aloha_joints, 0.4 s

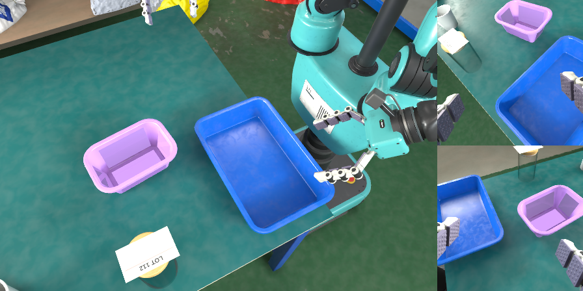R joints 39 19 127 53 105 95, 478 -282 362, 28 76 -58, 85 -48 -22, 116. L joints 44 -20 125 50 81 95, 374 239 358, 63 -44 -64, -59 -81 -3, 116. Torso joints 148. Camera 708 452 921, -24 -47 -85, -89 46 0
[0.766, -0.341, 2.178, 0.870, 1.417, 1.666, 1.00, 0.673, 0.338, 2.219, 0.927, 1.827, 1.657, 1.00, 0.148]

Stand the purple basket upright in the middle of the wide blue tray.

[0.766, -0.316, 2.222, 0.871, 1.416, 1.666, 1.00, 0.674, 0.351, 2.244, 0.928, 1.828, 1.656, 1.00, 0.106]
